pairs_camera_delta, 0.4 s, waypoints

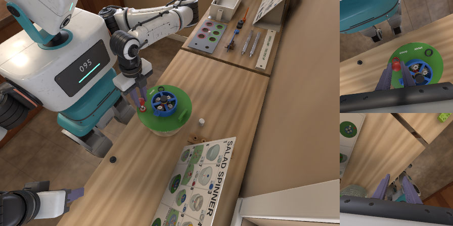R -290 236 495, 0 29 96, -100 6 -2, 42. L -115 -48 670, 2 51 86, 65 -66 38, 27. Base. Camera 745, -1 -51 -86

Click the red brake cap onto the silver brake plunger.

R: position x=-1 y=+0 z=+0 | L: position x=-2 y=+6 z=+15 rotation rx=+0.0 ry=-0.4 rz=-0.1 grip=-27 | base forward=-1 left=+0 turn_left=+0.0
